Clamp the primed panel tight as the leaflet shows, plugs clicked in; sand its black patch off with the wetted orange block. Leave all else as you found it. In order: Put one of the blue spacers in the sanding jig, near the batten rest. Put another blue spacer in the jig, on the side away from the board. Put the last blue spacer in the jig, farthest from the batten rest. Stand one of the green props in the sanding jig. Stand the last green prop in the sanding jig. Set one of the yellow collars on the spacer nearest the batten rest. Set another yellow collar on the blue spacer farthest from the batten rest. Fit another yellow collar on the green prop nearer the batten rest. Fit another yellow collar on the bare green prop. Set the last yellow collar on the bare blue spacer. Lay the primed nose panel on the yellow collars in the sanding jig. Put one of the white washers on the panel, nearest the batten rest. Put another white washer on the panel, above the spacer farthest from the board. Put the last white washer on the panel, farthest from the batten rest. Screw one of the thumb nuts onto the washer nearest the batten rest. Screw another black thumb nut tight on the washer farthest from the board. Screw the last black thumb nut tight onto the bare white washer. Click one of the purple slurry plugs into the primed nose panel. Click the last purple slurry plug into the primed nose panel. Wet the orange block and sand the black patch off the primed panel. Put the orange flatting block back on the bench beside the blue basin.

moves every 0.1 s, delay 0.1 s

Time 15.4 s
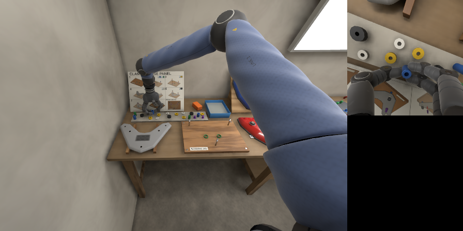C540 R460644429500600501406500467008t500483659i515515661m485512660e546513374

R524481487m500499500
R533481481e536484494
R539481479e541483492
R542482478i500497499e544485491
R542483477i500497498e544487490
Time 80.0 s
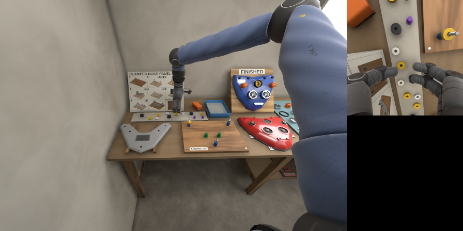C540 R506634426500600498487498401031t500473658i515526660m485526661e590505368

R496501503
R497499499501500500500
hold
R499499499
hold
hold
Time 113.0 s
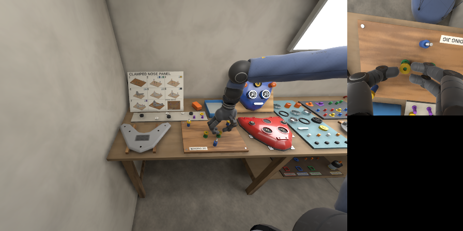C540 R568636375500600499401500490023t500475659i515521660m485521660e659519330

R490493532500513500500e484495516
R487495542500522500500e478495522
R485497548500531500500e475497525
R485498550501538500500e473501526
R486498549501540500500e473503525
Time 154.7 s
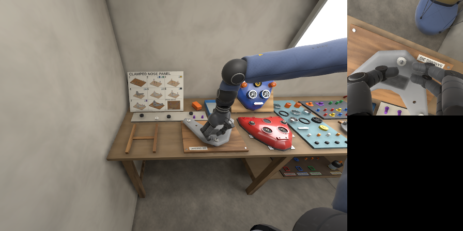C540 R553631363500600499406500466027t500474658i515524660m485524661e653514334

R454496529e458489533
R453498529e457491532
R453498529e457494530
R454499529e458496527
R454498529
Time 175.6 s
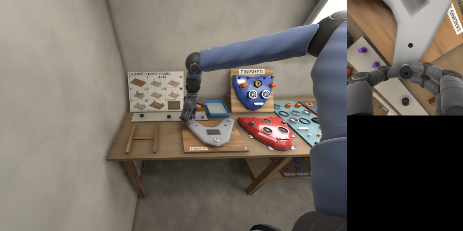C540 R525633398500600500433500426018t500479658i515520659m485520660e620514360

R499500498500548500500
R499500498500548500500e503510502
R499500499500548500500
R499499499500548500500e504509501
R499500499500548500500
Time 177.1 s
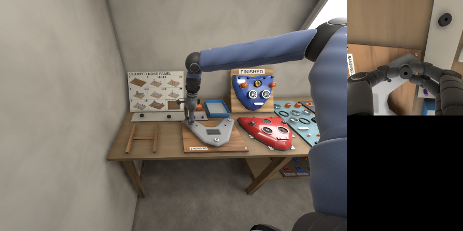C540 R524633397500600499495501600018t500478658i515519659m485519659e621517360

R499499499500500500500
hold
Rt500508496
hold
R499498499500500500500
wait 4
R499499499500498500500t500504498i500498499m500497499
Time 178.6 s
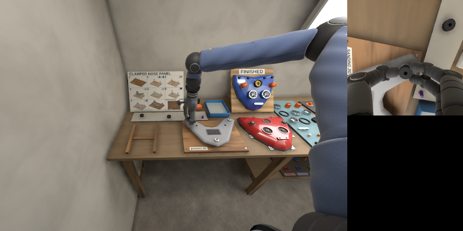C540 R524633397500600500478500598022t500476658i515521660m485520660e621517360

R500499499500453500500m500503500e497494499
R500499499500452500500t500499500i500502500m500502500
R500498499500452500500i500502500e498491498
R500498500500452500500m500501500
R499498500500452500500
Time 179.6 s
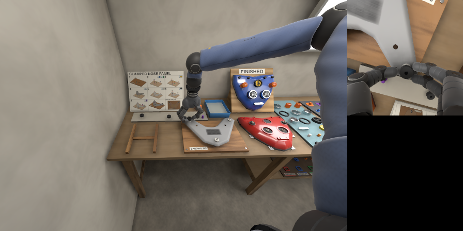C540 R525633398500600500405500470031t500472658i515526660m485526660e618508358

R499499499500453500500
R498498499500452500500
R498498499500452500500e494492499
R499498500501452500500
R499498499501452500500e495491498
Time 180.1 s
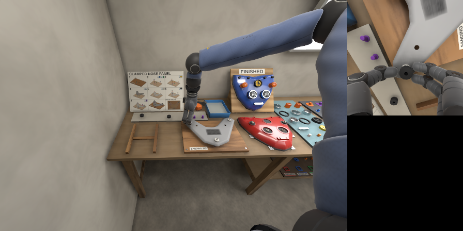C540 R524634398500600499473499404031t500472658i515526660m485526660e615503357

R498499499500452500500
R498499499500452500500e493491499
R498498499500452500500
R499498498500452500500
R499498498500452500500e494490498
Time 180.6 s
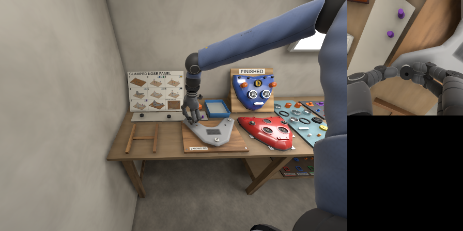C540 R524633398500600499558499419031t500472658i515526660m485526660e611497356

R500499498501452500500
R498498498501451500500e493489498
R499499498500450500500
R499498498500450500500e492489497
R500499498500450500500
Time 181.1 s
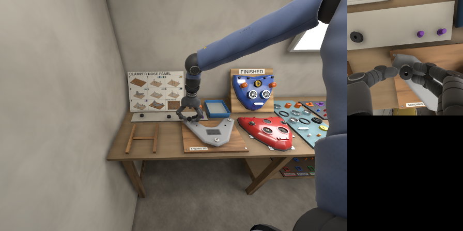C540 R524634398500600500600500497031t500472658i515526660m485526660e607491355

R499498498500450500500
R499498498500450500500e491489497
R500499498500450500500
R500498499500456500500e498498500
R500498499500465500500e510513504
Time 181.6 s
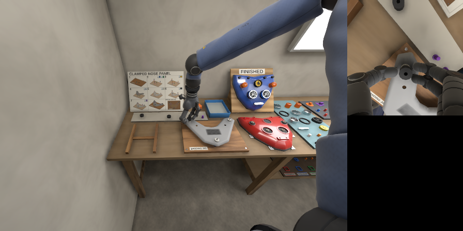C540 R524634397500600500561500579031t500472658i515526660m485526660e602484352

R500499499500479500500e513517505
R500499499500491500500
hold
hold
R499499499500501500500t500501500m500499500
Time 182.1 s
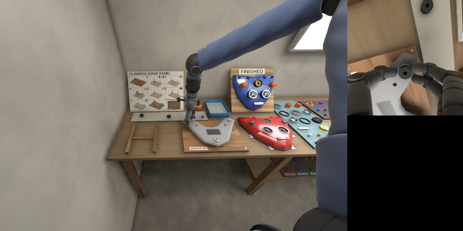C540 R524633397500600500530500595031t500472658i515526660m485526660e605487353

R499499499500502500500t500505500i500495500m500495500e505508503
R500499499500504500500e508512504
R499499498500504500500t500504500m500495500e506509503
R499499498500504500500t500498500i500495500m500495500
R499498499500506500500m500495500
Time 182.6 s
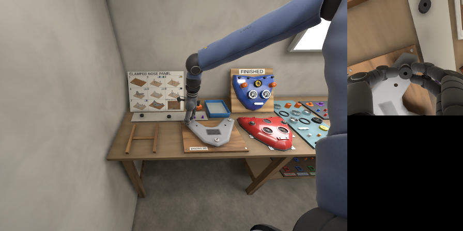C540 R524634397500600499534501594023t500476658i515522660m485521660e607490354

R499498499500509500500t500500499i500499500m500499500
R498499498500515500500t500505498i500498498m500498498
R498499498500524500500t500508497i500496497m500495497
R499499499500535499500
R499498499500544499500i500495498m500493497e505511504
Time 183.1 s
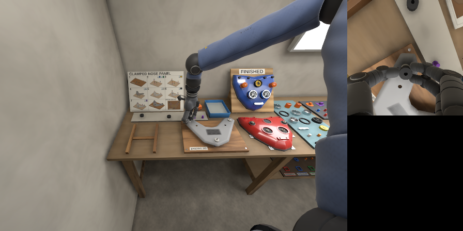C540 R524634397500600499556501583020t500477657i515519659m485520660e609492355

R498498499501548500500
R498499500501549500500t500507497i500494498m500491497e507513504
R499498500500549500500
R499498500500549500500
R499499500500549500500e505512503
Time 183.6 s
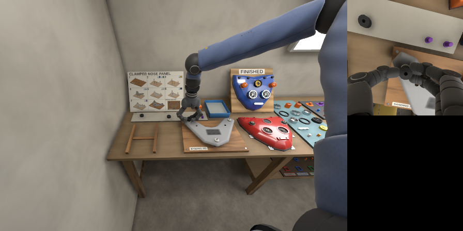C540 R524634398500600500600500509019t500478658i515518659m485519660e612498357

R499499500500549500500
R499499500500549500500
R499499500500549500500e505512503
R499499500500549499500
R499498500500549499500
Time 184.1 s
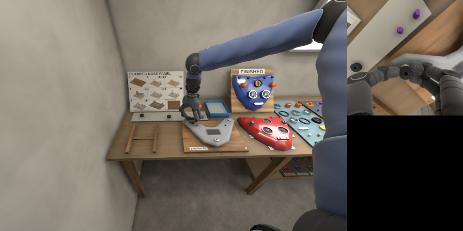C540 R524634398500600499568500427019t500478658i515518659m485519660e615504358

R499499500500548500500e506512502
R500499500500549500500
R500498500500549500500
R500499500500549500500e504511502
R500499500500549499500
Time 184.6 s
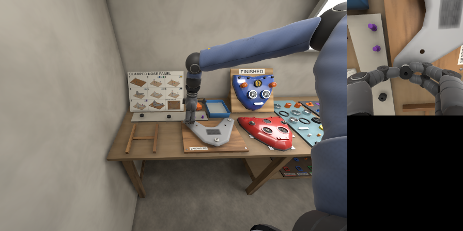C540 R524634398500600499492499400019t500478658i515519659m485519660e618510359

R500499500500549499500
R500499500500549500500e505510501
R500499499500549500500
R500499499500549500500
R500499499500549500500e502510502
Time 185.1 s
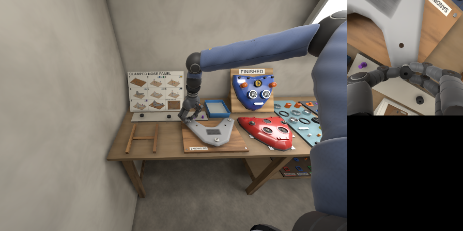C540 R525634398500600499416500446019t500478657i515519660m485519660e620514360

R500499499500549499500
R500499499500549499500e502509502
R500499499500549500500
R500499499500549500500e504509501
R499499499500549500500
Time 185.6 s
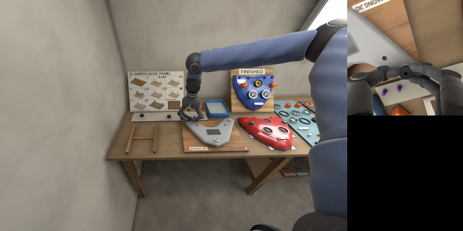C540 R525634397500600500409500542019t500478658i515519659m485519660e622519360

R499499498500549500500e502508501
R499499499500549500500
R499499499500543500500e500500500
R499499498500534500500e496485498
R499499498500521500500e496483497
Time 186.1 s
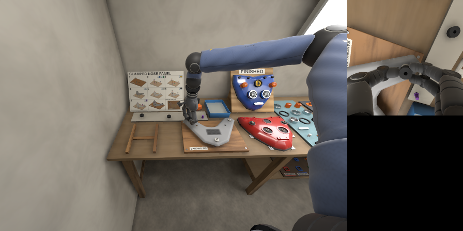C540 R524634397500600500476500597019t500477658i515518659m485519660e622521361

R499499499500509500500
hold
hold
R500499499500498500500t500505498i500496499m500494497
R500499499500495500500t500502499i500499499m500498499
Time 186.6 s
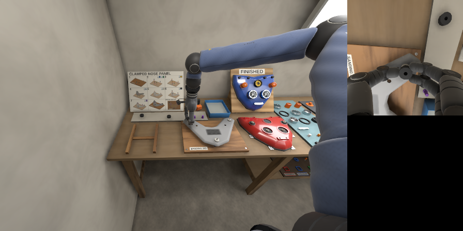C540 R524634397500600500495500600019t500477658i515518659m485519660e620516360

R500499499500489500500t500499500i500501500m500501500
R500499499500481500500t500498500i500502500m500502500
R500499499500469500500t500497500i500503500m500503500e499495499
R500499499500458500500t500496500i500505500m500506500
R500498499500453500500t500496500i500505500e499493498
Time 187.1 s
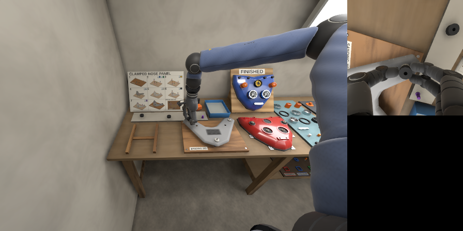C540 R524634397500600500466500594024t500475658i515521660m485521660e620515360

R499498499500452500500t500499501
R499498500500452500500e497492499
R500499499500452500500
R499498500500452500500e498491498
R499498500500452500500
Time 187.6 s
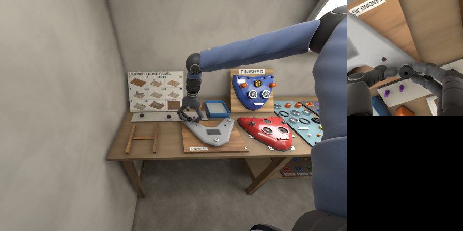C540 R525634397500600499405500532031t500472659i515526660m485526660e619510359

R499498500501452500500
R499499499500452500500e497493499
R500499499500453500500
R499498500500453500500e496490498
R498499499500452500500
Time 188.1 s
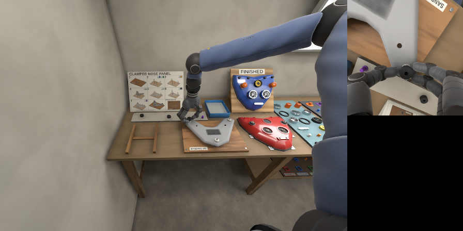C540 R525634398500600499416500446031t500472659i515526660m485526661e616505358

R498498499501452500500
R499498499501452500500e495491498
R499498499500452500500
R498498499500453500500e493491499
R498498499500453500500
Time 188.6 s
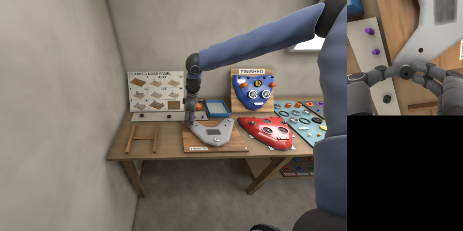C540 R525634398500600499490499400031t500472659i515526660m485526661e613499357

R499499499500452500500e492491499
R499499499500452500500
R499498498501451500500
R498498498501450500500e493490498
R499499498500450500500
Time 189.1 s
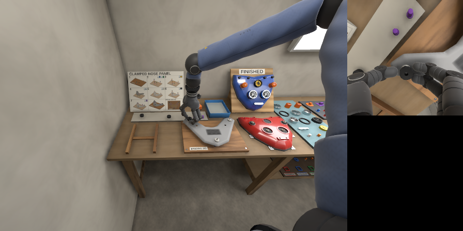C540 R524634398500600500572500431031t500472659i515526660m485526661e610494355

R498498498500450500500e491489497
R499499498500450500500
R499498498500450500500e491489497
R500498498500450500500
R500498498500450500500e491489497
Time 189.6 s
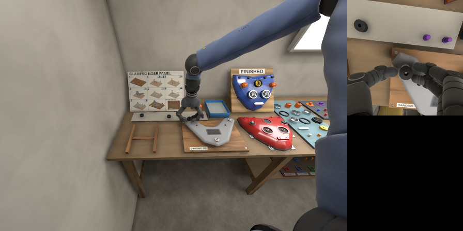C540 R524634398500600500598500518031t500472659i515526660m485526661e604486353

R499499499500450500500
R500498499500450500500
R500499498500457500500e500499500
R500498498500467500500e511512504
R500499499500480500500e513515505
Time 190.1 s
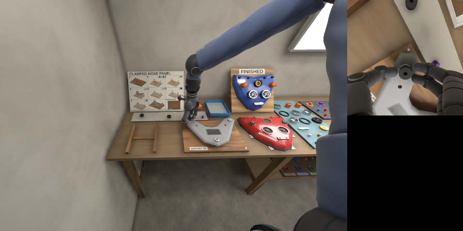C540 R524634397500600500547500588031t500472659i515526660m485526661e600481352

hold
R499498499500499500500
hold
Rt500503500i500499500m500498500
R499499499500501500500t500507500i500495500m500494500e503507503
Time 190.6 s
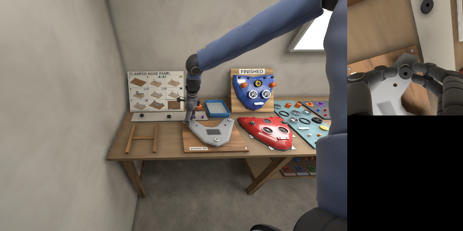C540 R524634397500600499530501595031t500472659i515526660m485526661e603484353

R499499499500503500500t500506500e507511504
R499499499500504500500i500495500m500494500e509513505
R499499499500504500500t500498499i500495500m500494499e509514505
R499499499500505500500i500495500m500499499e509514504
R498499499500507500500t500501499i500499500m500498499e509515504
